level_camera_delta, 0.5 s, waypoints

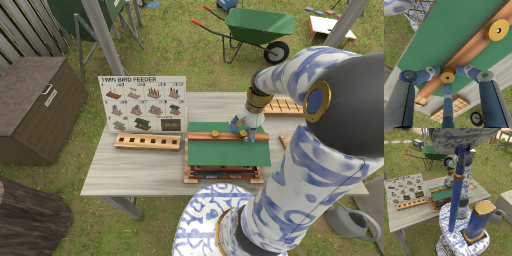R 199 560 382, 0 100 1, -20 -1 98, 37, tips 0 -27 146, 23 14 146, -23 14 146. Base. Head 0 54. Camera 1594, 0 81 59, 100 0 0

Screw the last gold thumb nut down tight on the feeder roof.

R500500500500375499499t500500501i500499500m500500500 B500500500 E500500
